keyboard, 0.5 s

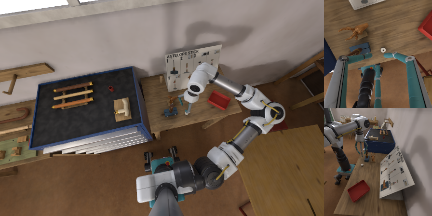R 159 758 302, 0 100 0, 85 0 -52, 42, tips 0 -27 200, 24 14 200, -24 14 200. Base. Camera 1713, 0 93 36, 100 0 0

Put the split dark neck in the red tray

> a77 r38 w4 e10
